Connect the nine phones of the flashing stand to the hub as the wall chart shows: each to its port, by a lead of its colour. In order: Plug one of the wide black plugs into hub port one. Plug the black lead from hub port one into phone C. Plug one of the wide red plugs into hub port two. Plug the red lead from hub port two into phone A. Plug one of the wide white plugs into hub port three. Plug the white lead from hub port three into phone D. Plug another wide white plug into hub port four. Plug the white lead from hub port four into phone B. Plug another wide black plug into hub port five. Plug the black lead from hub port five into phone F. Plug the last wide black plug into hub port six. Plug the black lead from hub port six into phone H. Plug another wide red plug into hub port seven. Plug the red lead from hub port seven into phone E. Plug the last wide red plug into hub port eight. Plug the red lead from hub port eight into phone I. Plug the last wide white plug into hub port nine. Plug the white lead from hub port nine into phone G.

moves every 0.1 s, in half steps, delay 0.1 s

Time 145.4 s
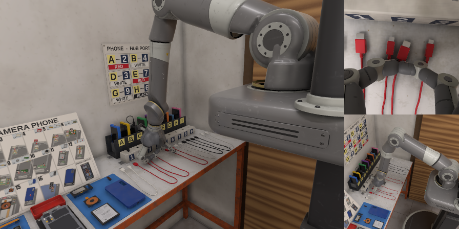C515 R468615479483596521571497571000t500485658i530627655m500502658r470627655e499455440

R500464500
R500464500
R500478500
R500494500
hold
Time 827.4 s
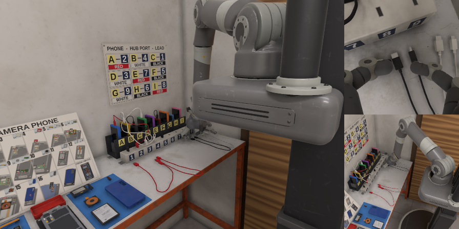C515 R525613540493585553594487533027t500474658i530624657m500524660r470625657e535460474

R500516500
R500508500
R500504500
hold
hold
Rt500506500m500495500
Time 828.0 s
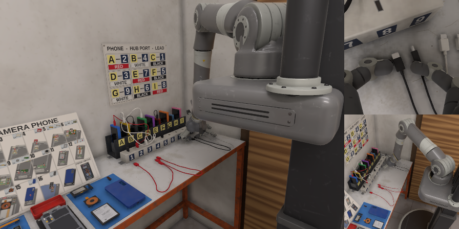C515 R525616540492585553594488533026t500474657i530624657m500524660r470625657e535463475

hold
hold
Rt500503501m500495500
Rt500502501m500495500
Rt500502501m500495500
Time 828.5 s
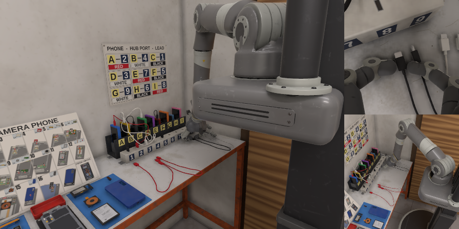C515 R525616540492585553594488533015t500480657i530624657m500518660r470625657e535463475

Rt500503500m500495500
Rt500501499i500500501m500496498r500499501
Ri500497503r500496504
Rt500503498i500495504m500495497r500494505
Ri500493506r500494505
